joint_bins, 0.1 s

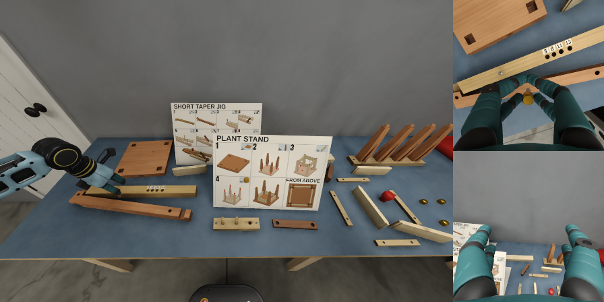R joints -22 67 88 120 89 -79 92, 380 -485 552, 97 3 -22, 4 -100 8, 112, tips 19 -66 131, 19 66 131, -19 66 131, -19 -66 131. L joints 82 88 -92 111 85 -69 93, 439 395 126, 20 -8 -98, -36 -93 0, 0, tips 18 4 130, 19 -9 130, -19 -17 131, -19 16 131. Torso joints 731. Base. Head 0 45. Camera 133 0 613, 71 0 -71, 0 -100 0

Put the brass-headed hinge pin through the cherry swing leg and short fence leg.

128 128 128 128 128 128 128 255 128 128 128 128 128 128 128 128 128 128 128 128 126 127 129 111 133 129 121 0 128 128 128 128 128 128 128 128 128 128 128 128 128 128 128 128 128 128
